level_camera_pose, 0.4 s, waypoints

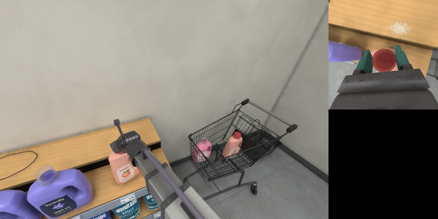R -235 557 485, -51 70 50, 70 0 71, 55. Base. Camera 1663, 0 57 82, 100 0 0
R441639371449570550570500571055 B500500500

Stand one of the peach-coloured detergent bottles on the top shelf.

R441640371449569551570500571094
